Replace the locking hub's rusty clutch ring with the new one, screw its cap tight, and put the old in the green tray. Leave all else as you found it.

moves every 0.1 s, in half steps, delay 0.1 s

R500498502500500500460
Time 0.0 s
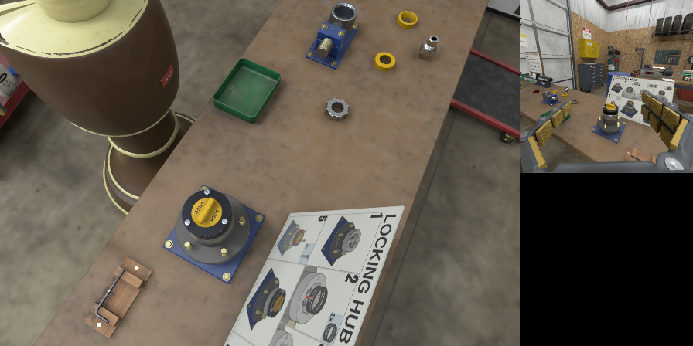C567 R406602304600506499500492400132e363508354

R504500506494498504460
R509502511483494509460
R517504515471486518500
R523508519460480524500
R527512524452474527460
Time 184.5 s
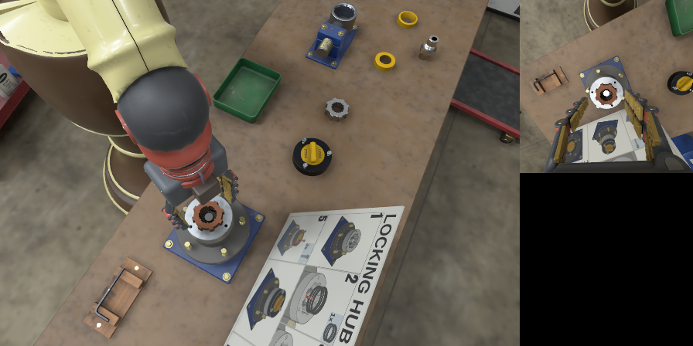C567 R475637298500600500576500565076e430501367

hold
R498512504
R498526504
R498532504500502500500
R500528502
R500524502
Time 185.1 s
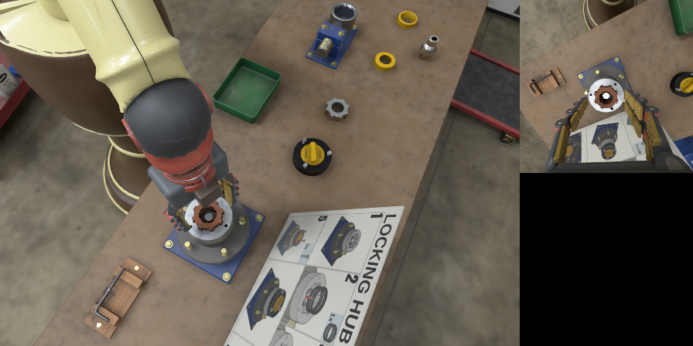C567 R475642298499600500577500564076e431503365

R500520502
R498510504
hold
hold
R498496502500500498470
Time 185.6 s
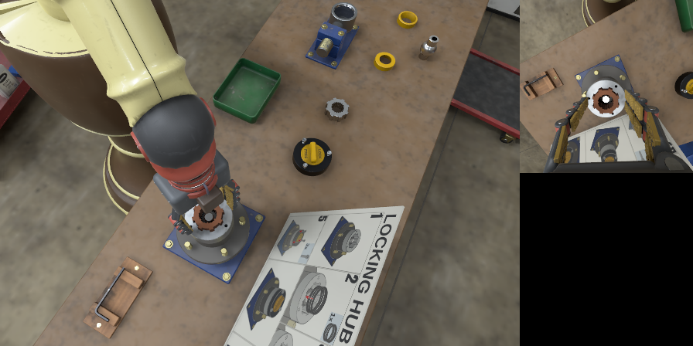C567 R475647298500600500577501564076e433505363

hold
hold
hold
hold
R500496504
hold
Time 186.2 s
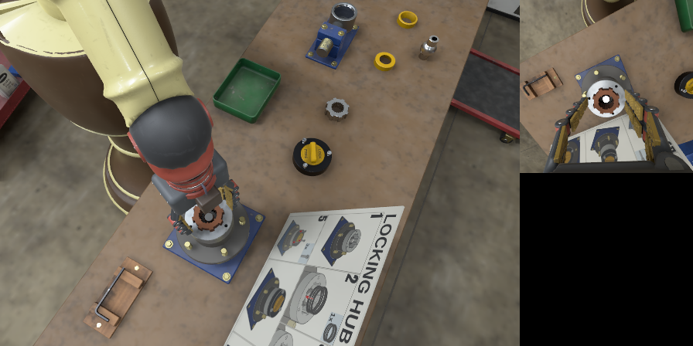C567 R475647298500600500577500564076e432505363

hold
hold
hold
hold
hold
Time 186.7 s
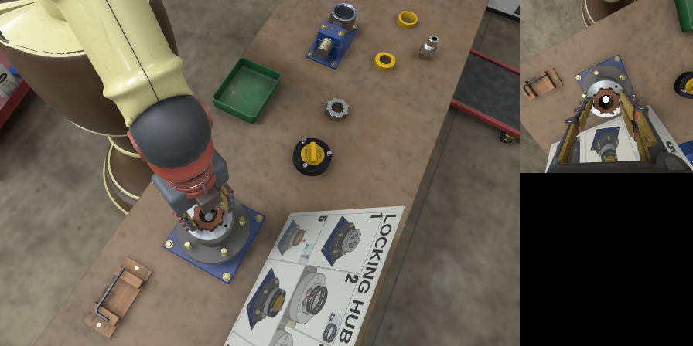C567 R475646298500600500577500564055e432505363

hold
hold
R500478502
R502460504
R508446506498498500500
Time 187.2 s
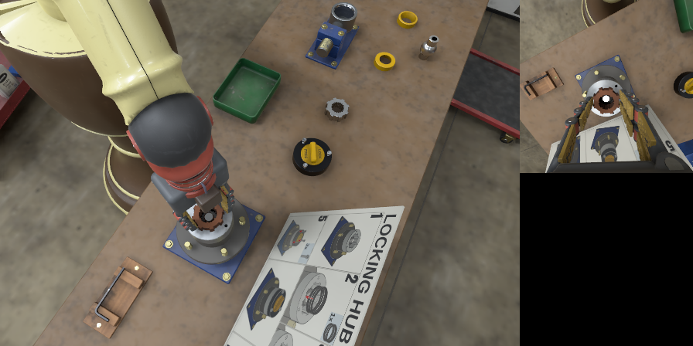C567 R475645298500600500577500564055e432504363

R519448511496496498500
R541464519492494494500
R566484528491492489500
R588498538487488485500
R603502543485486483500
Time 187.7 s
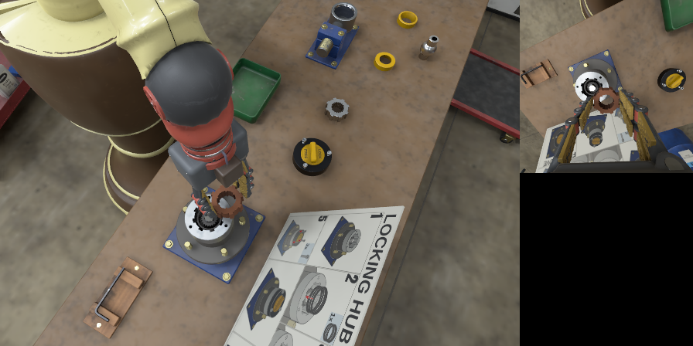C567 R486637303506600494573500568055e432500370

R609502547485484483500
R609504547487484485500
R607508547489484489500
R607514547492486494500
R607520545496486498500
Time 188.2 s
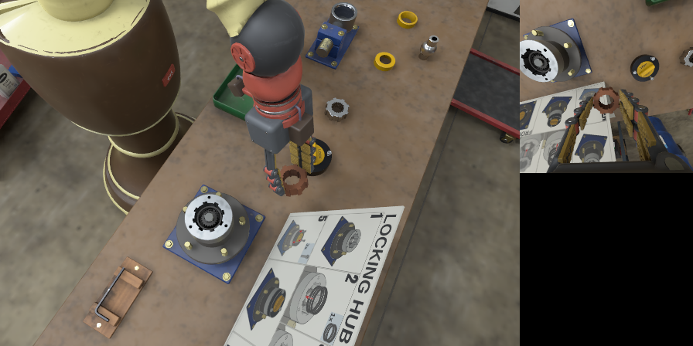C567 R515640315518597484563501577055e441501377

R607524545500486502500
R605528545504484506500
R601532545507484510500
R599536544509486515500
R599538544511486515500
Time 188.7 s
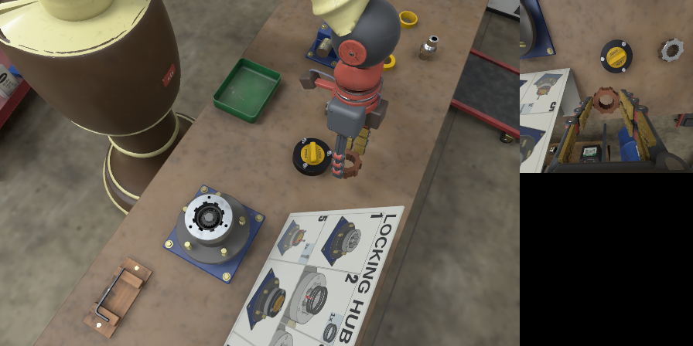C567 R542648327513599489553503585055e460512378

R596540542511486515500
R586544538511488513500
R560552528509492509500
R535558516506496504500
R512552507
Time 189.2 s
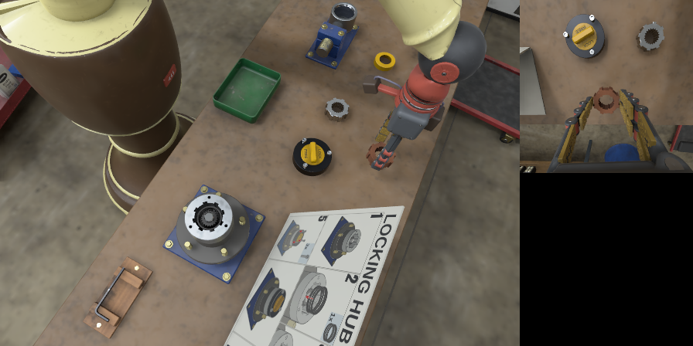C567 R564662337499600499543501590055e482533376

R500542502
R496528500
R496518498
R498512498
R498512500
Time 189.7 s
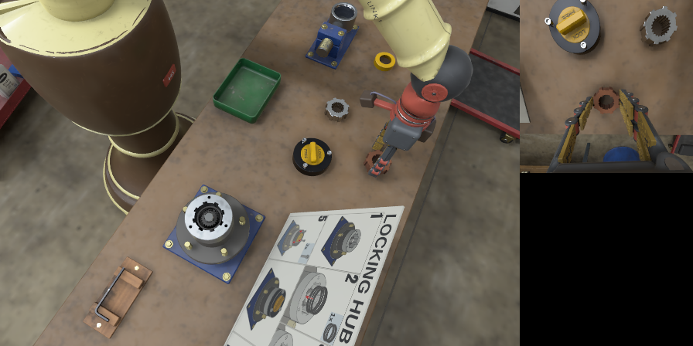C567 R565672338500600500543501590055e486541375

hold
hold
hold
R498502500500500500521
hold
hold
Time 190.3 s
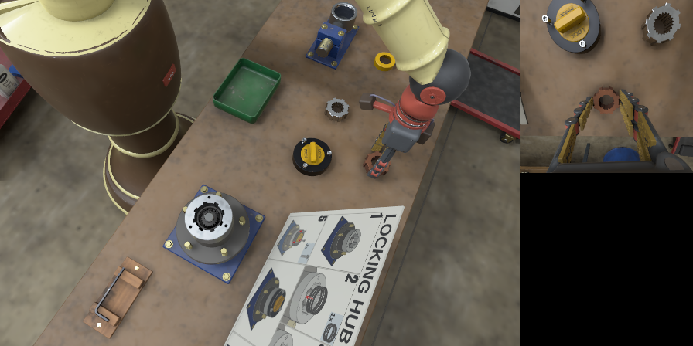C567 R565673338500600500543500590055e486543374

hold
hold
hold
R496494502
hold
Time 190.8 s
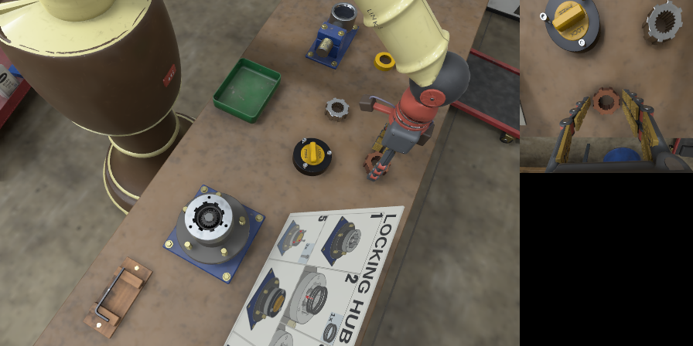C567 R565674337499600500543501590071e486543374

hold
R498496500
hold
hold
hold
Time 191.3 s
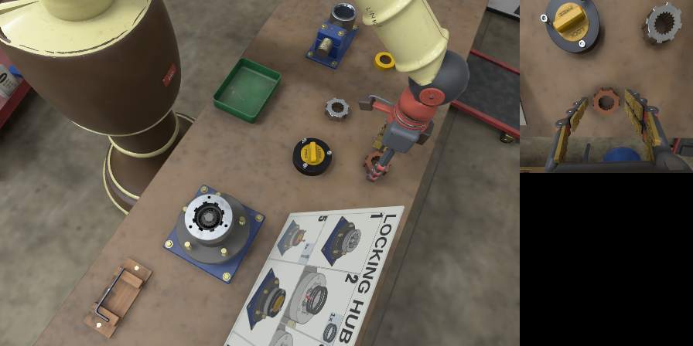C567 R565674338500600500543501590076e486543374

hold
hold
R496496498
hold
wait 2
R498476502
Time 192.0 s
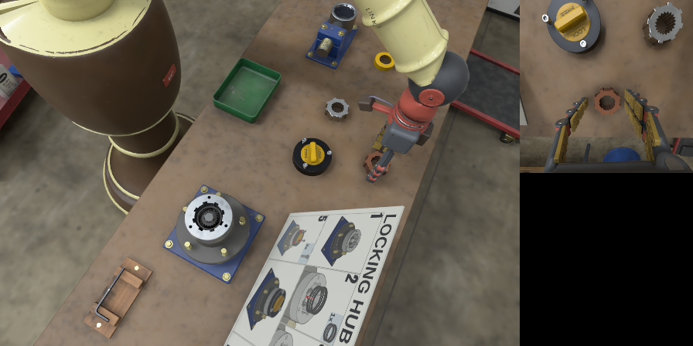C567 R565673337500600500543501590076e486543374

R496456504500498498508
R491450515498498494500
R482460535497496492500
R472470560493492486500
R463476582491490481500
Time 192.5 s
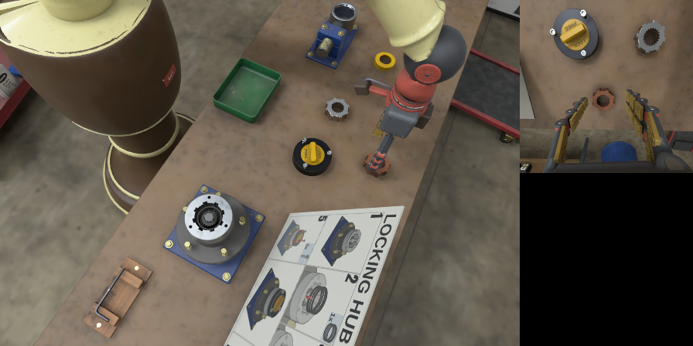C567 R563665342505600498541500591080e482534378

R452484599495488488500
R451488603498486500500
R454496597503488512500
R458502586509490519500
R468502564509492519500
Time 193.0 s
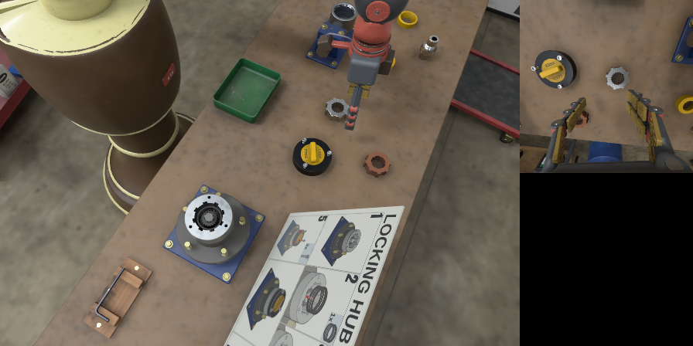C567 R550662367508600496531502595084e473519392

R477500541507494514500
R487496519
hold
R496496500
hold
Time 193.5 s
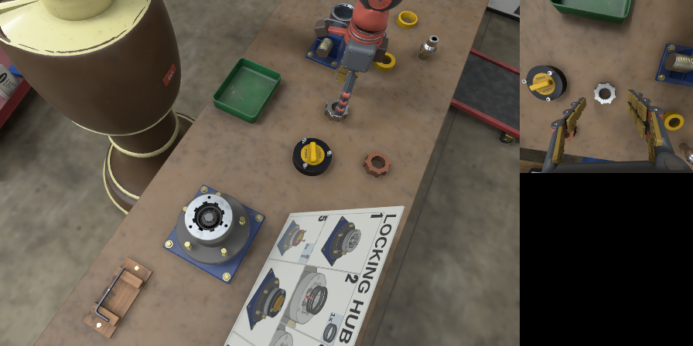C567 R546663375500600499527501596084e474518395

hold
hold
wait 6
R494512498500494500500
R492528495500490500500
R492536495500490500500
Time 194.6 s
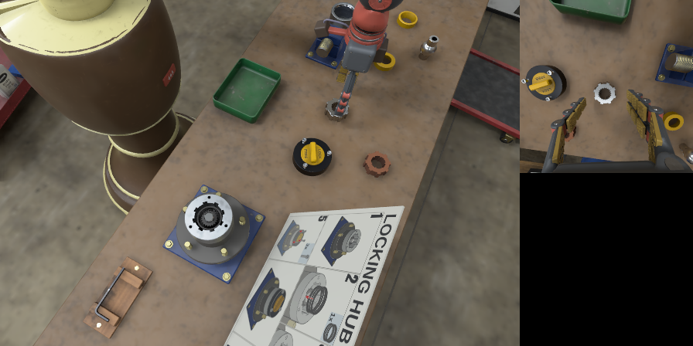C567 R546663375500600499526501597084e474519395

R494532498
R496528500500498500500
R496522500
R496512500
hold
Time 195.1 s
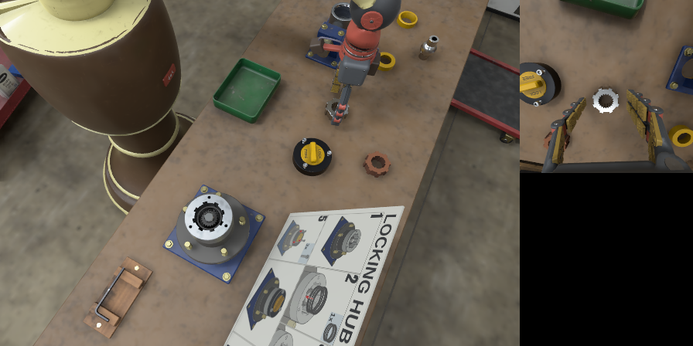C567 R545673375499600500521501598084e478524394

R498496498
R498496498500500500462
hold
hold
hold
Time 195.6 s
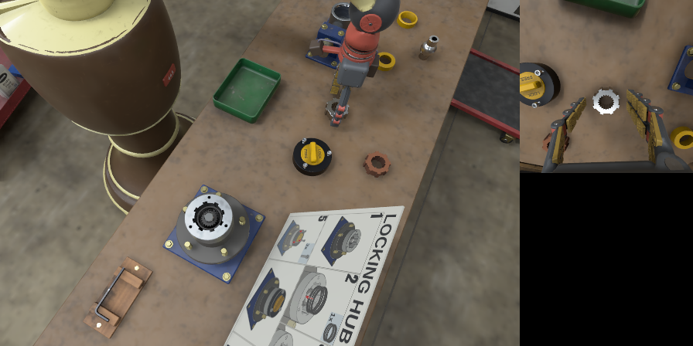C567 R545673374499600499521501598084e478525394

hold
hold
hold
hold
hold
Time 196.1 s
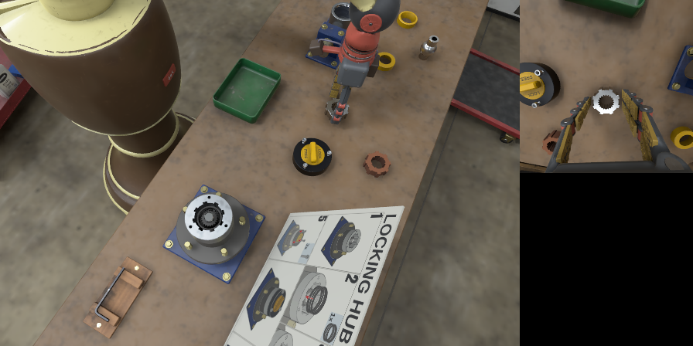C567 R545673374499600499521501598060e478525394

hold
hold
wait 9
R498498498
hold
hold
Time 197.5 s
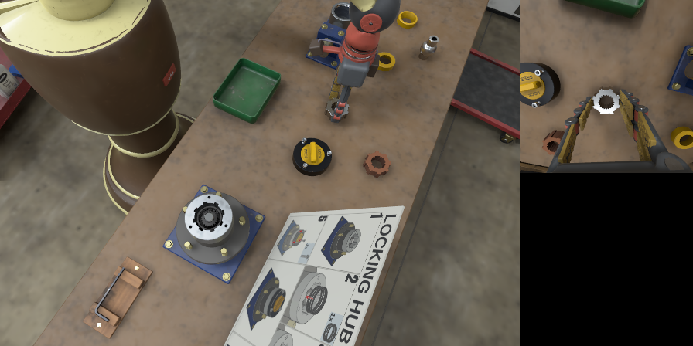C567 R545673374499600499521501598055e478525394

R498476498
R496452498
R492426494500502498500
R481418485498504496500
R464424464496508494500
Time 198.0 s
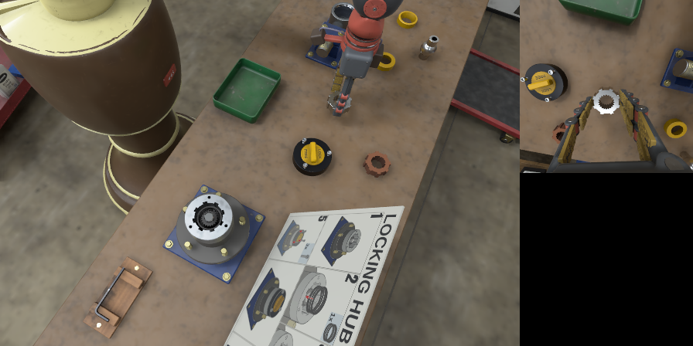C567 R545663373500600499522501598055e474519394

R445440444495514492500
R430452427493518490500
R423452419493520488500
R419454417493522488500
R419456417493522490500
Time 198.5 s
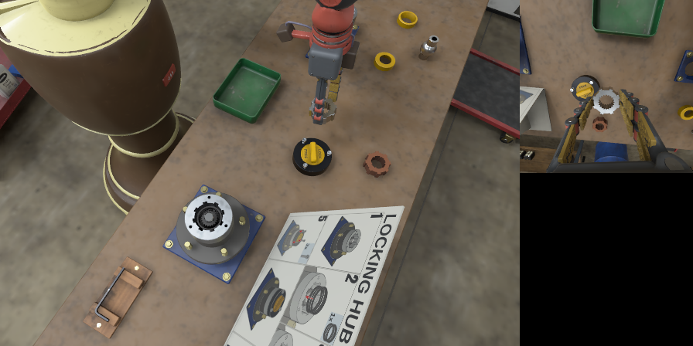C567 R529649356511599493536502593055e456505391

R417460419495522492500
R417464417498520494500
R417468415500522496500
R415474412502522500500
R415478412506522504500
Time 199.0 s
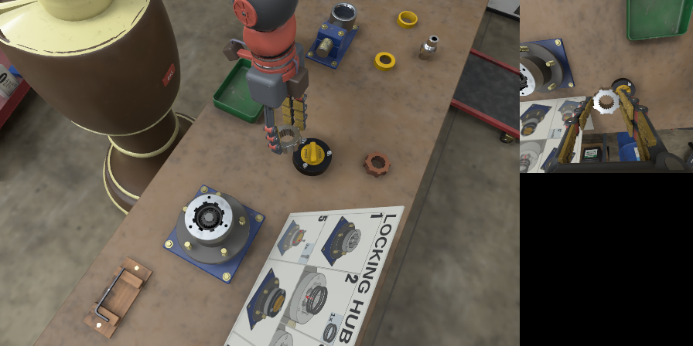C567 R508640333516598489554501584055e439498387

R415484414508522506500
R413488414509522511500
R413492414509524513500
R417492417509522513500
R423496425509520513500
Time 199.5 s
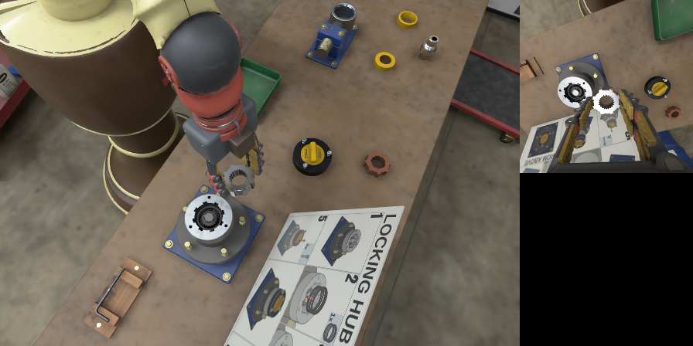C567 R486638310507600496570498571055e432498376

R440500440507516510500
R461506459503512508500
R479518483500506506500
R492524495
R500518502
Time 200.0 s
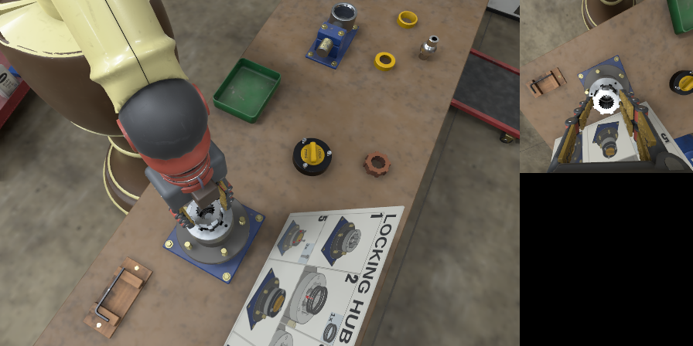C567 R475641298500600500577500563055e431502365

hold
hold
hold
hold
hold
R500496506
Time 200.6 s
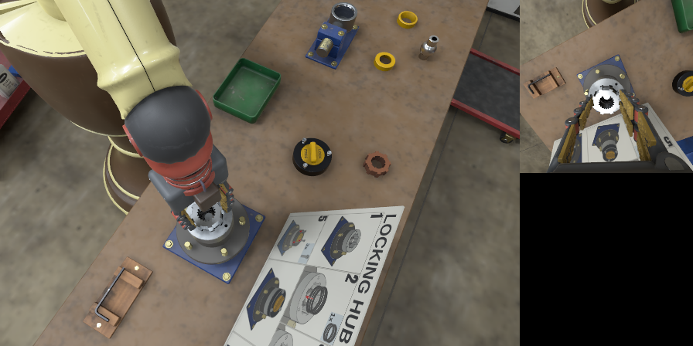C567 R475643297500600500577500564055e431503364

hold
hold
hold
hold
R500498502
R500502502
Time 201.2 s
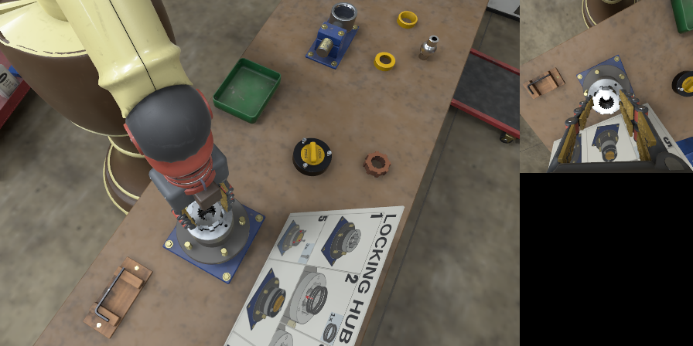C567 R475643298500600500577500564055e431503364

R500506504
R498506504
R498504502
R498504502
R500506502
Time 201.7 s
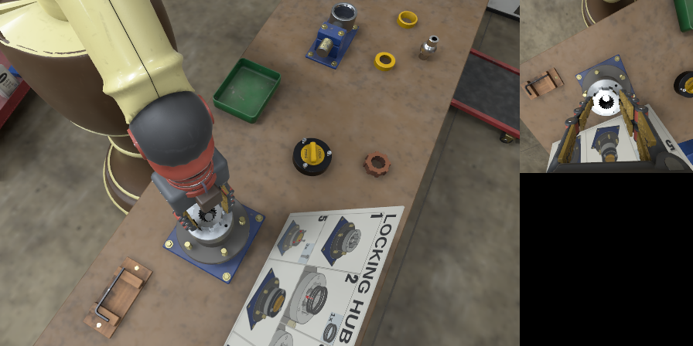C567 R475646298500600500577500564055e432504363

R500504504
R500500504
hold
hold
R498498502502500500521
hold
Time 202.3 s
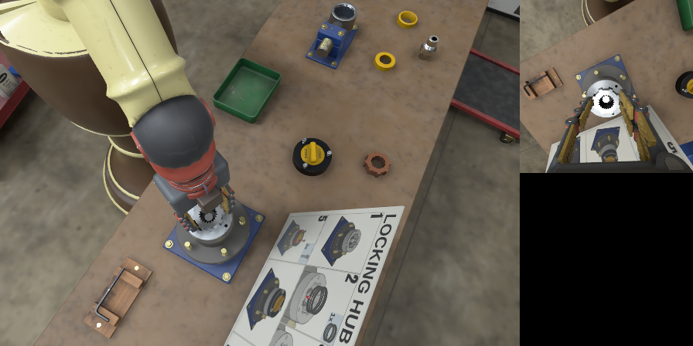C567 R475647298500600499577501564055e433505363

hold
hold
hold
R500496504
hold
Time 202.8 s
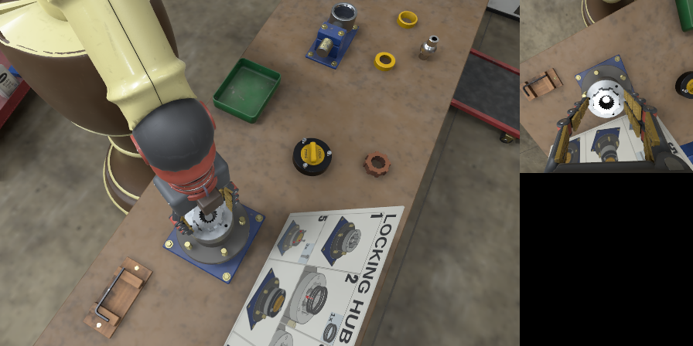C567 R475647298500600500577500564076e433505362

hold
hold
hold
R498476502
R502458506498500498534
R517456517496496496500
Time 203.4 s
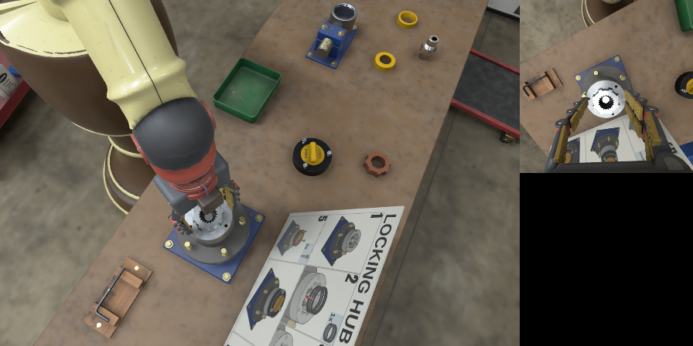C567 R475646298499600501577500564076e432505363

R534470532492492494500
R561484548489488491500
R582494563487486487500
R594504572487484487500
R595512576489482491500
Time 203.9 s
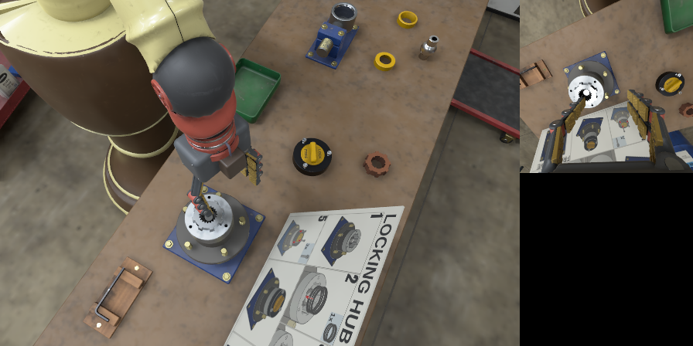C567 R487640307507600493572500569091e433500373

R595524576494480496500
R593538574500482500500
R588554572506484506500
R584560567509484511500
R578562563513484511500
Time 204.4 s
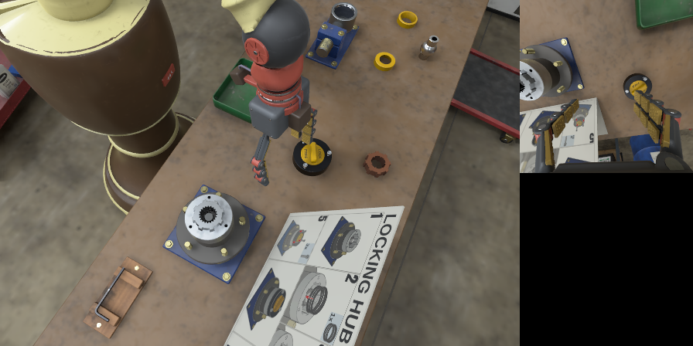C567 R512648327509599490560503580110e447504379

R568556558513486511500
R549542543509490509500
R532526530506494504500
R515512515504496500500
hold
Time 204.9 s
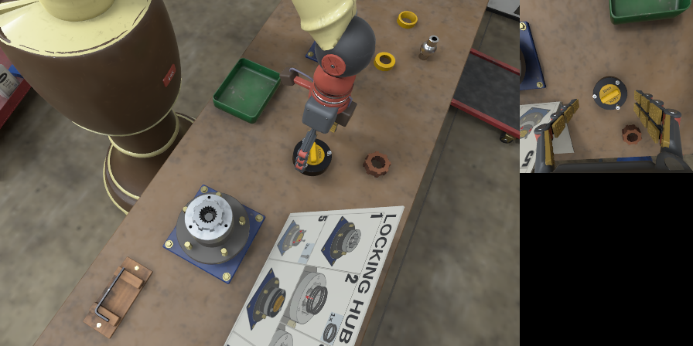C567 R528662341499600499551501586110e464516378

hold
hold
hold
hold
hold
hold
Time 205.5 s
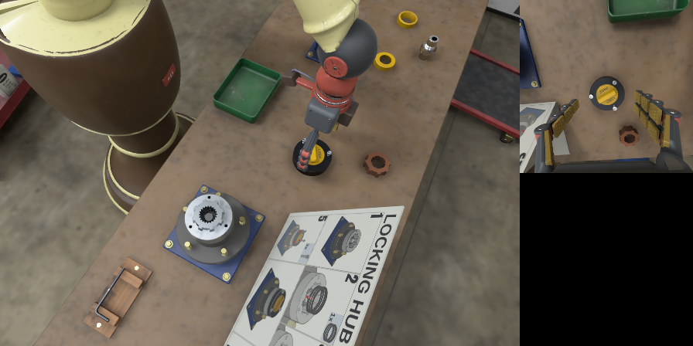C567 R528662341500600500550500586110e464517378

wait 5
R498496500
hold
hold
R498512502
R498528504
R498536504
R498532502
R498528500
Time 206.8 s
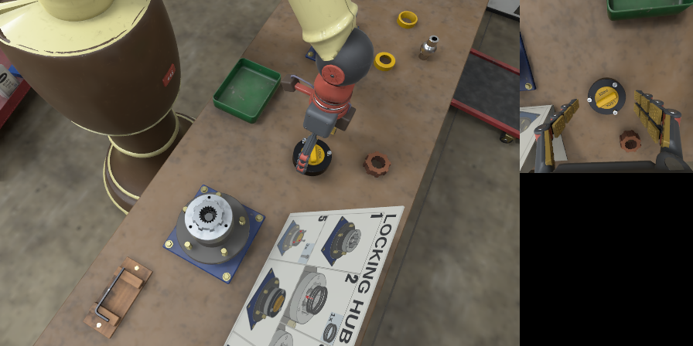C567 R528668342499600500550500586110e466520377

R498528502
R498526500
R498522500
R498512502
R498502502
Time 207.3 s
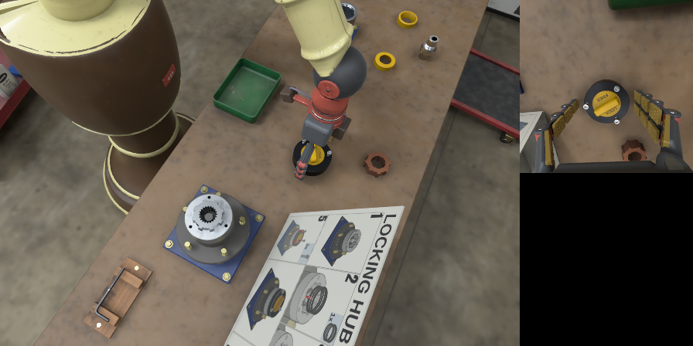C567 R528676341500600500550500586110e469525375

hold
R498496500500500498468
hold
R498496502500500500500
R498496502
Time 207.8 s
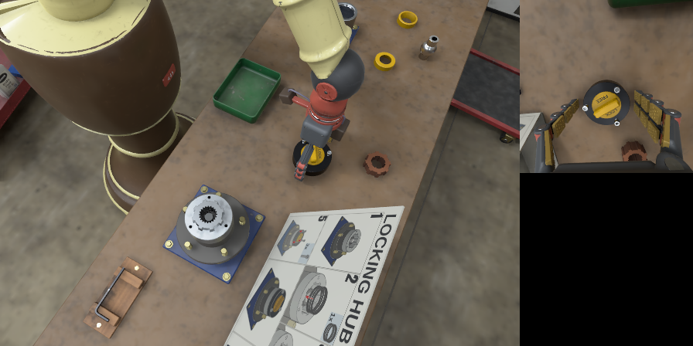C567 R528676341500600500550500586110e469525375

hold
hold
hold
hold
hold
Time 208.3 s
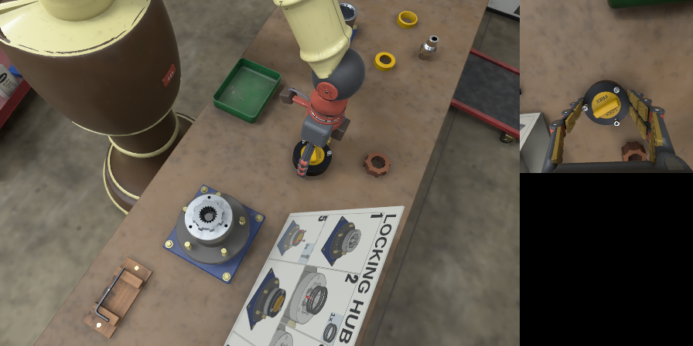C567 R528676342500600500550500586086e469525375

hold
hold
hold
R498474500
R496450498
R487426489498504498500
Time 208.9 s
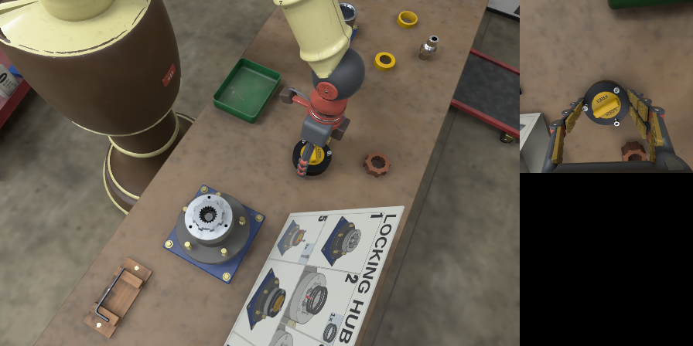C567 R528675342500600500550500586086e469524375

R469416480496508496500
R450412463493512492500
R433416448489516487500
R424420441489518487500
R420424439491520489500
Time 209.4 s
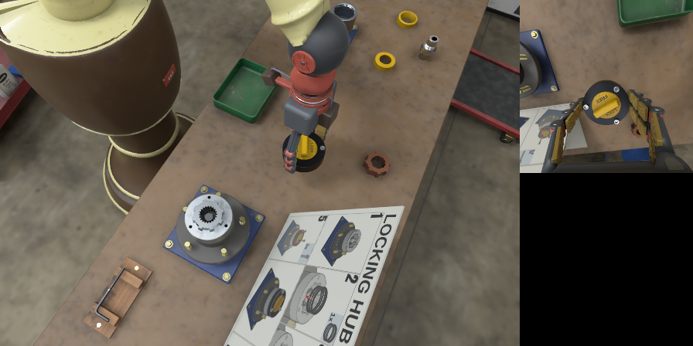C567 R519655334507600494557501582086e454509378

R418430435495520492500
R414440432498522496500
R410454430504524502500
R404468428508524506500
R405480426511524511500
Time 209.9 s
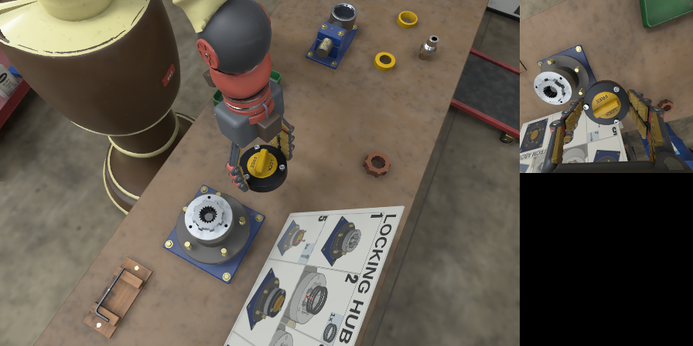C567 R497639316512599490572499569086e435498378

R408490430515522513500
R425498445513518513500
R446504461507514510500
R471514482503508508500
R488522495
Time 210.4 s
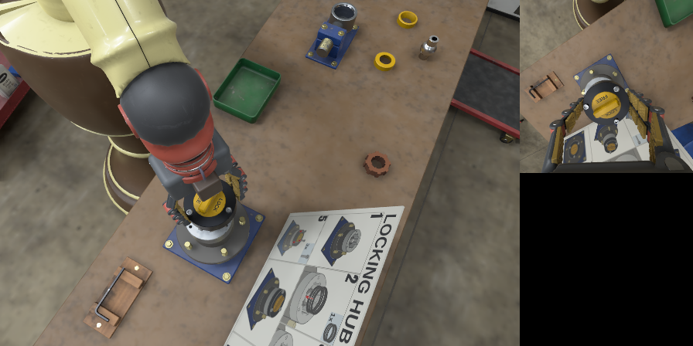C567 R476638299502600500583498555086e430501367

R496516502
hold
hold
hold
hold
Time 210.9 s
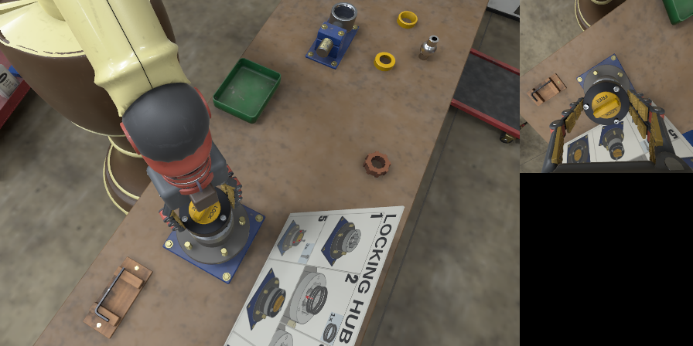C567 R475642298500600500584500554086e431503365

hold
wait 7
R500494504
hold
R500494504
hold
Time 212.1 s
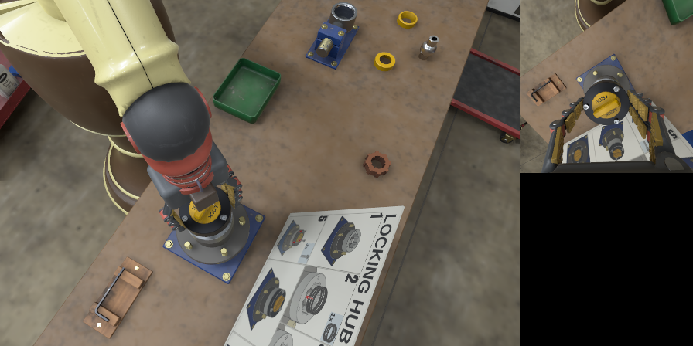C567 R475642298500600500584500554086e431503365

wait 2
R500498504
R500502504
R500506502
R500504502
R498504502
R498502502
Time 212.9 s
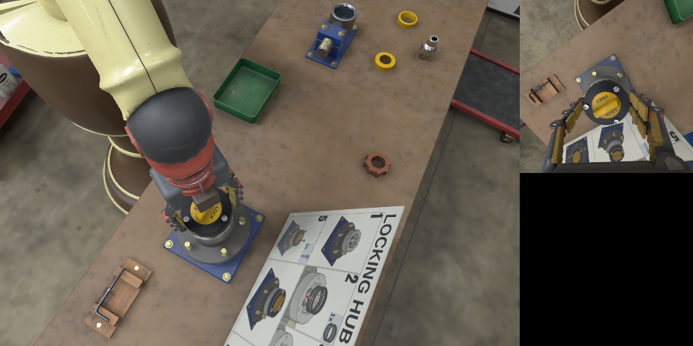C567 R475644298500600500584500554086e432504364

R498504502
R500502502
R500504504
R500502504
R498504504
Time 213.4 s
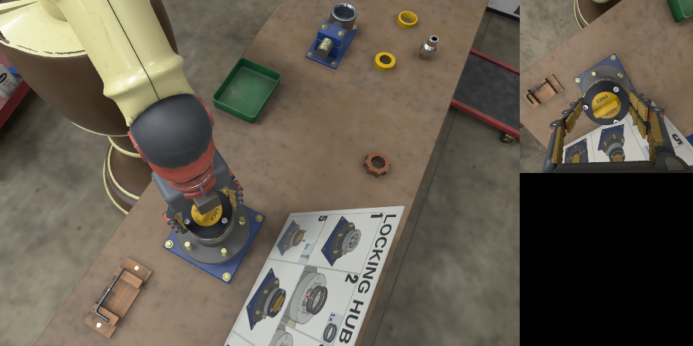C567 R475646298500600500584500554086e432505363

R498504504
hold
R500498502500500500500
hold
hold
R498494502
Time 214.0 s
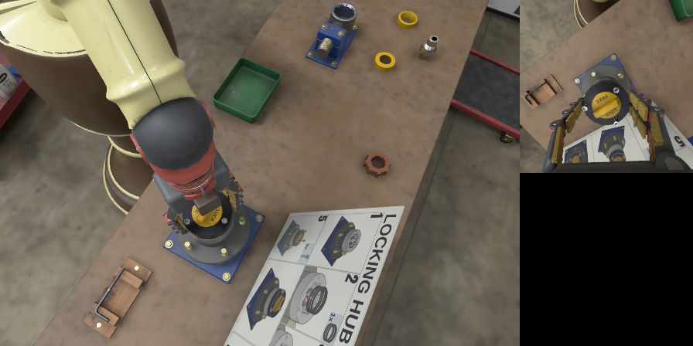C567 R475647298500600500584500554086e433506362

hold
hold
hold
R500496504500500500520
hold
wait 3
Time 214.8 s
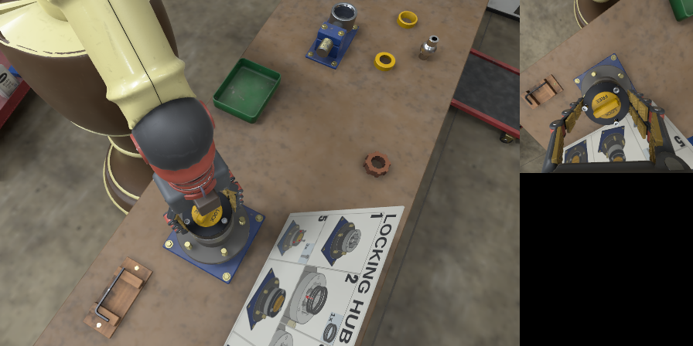C567 R475647298500600500584500554087e433505362

hold
R498498502
hold
hold
hold
R498476502
